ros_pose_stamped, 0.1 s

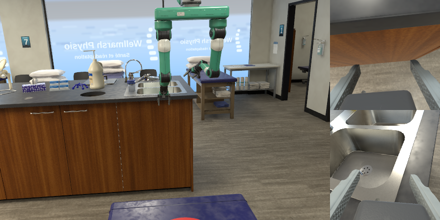R 476 -50 418, 74 42 -52, 31 -91 -28, 80. L 329 200 199, 48 0 -88, 0 -100 0, 80. Base. Camera -2039 316 793, 96 -5 -27, -6 -100 -4
right_pose: {position: {x: 0.4761, y: -0.0500, z: 0.4176}, orientation: {x: -0.869, y: -0.076, z: -0.446, w: 0.202}}
right_gripper: {position: 0.0800}
left_pose: {position: {x: 0.3294, y: 0.1996, z: 0.1992}, orientation: {x: 0.969, y: 0.000, z: 0.248, w: 0.000}}
left_gripper: {position: 0.0800}
base: {forward: 0.0000, left: 0.0000, turn_left: 0.000}

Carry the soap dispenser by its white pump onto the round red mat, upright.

right_pose: {position: {x: 0.5325, y: -0.0813, z: 0.4545}, orientation: {x: -0.848, y: -0.118, z: -0.494, w: 0.152}}
left_pose: {position: {x: 0.3295, y: 0.1996, z: 0.1991}, orientation: {x: 0.969, y: 0.000, z: 0.247, w: 0.000}}
